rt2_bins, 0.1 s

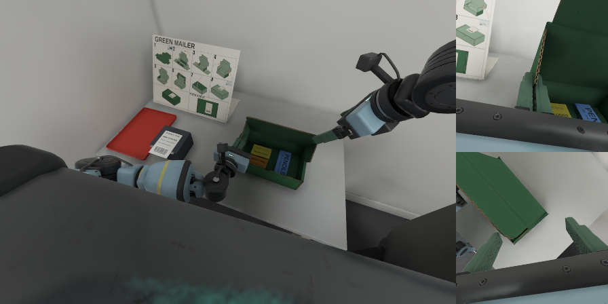R 501 -155 263, 38 25 -89, 79 -58 17, 100. L 525 73 119, 99 -15 -5, -15 -99 -4, 2. Base. Head 16 55. Camera 151 20 563, 55 16 -82, 28 -96 0

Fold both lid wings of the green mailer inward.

0 136 139 132 120 139 147 24 128 128 128 128 128 128 254 128 128 128 128 128
